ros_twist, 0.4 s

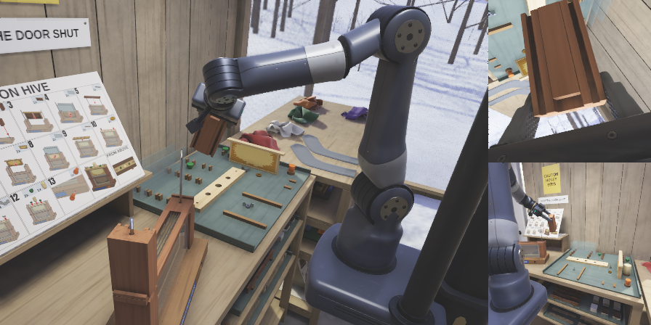R 483 71 367, 43 -68 -59, 90 32 29, 66. Base. Camera 80 783 639, 36 -83 -43, -89 -44 9

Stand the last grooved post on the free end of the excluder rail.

twist: {linear: {x: 0.030, y: 0.198, z: 0.139}, angular: {x: -0.08, y: 0.48, z: 0.03}}
gripper: {position: 0.056}
cmd_vel: {linear: {x: 0.000, y: 0.000}, angular: {z: 0.000}}
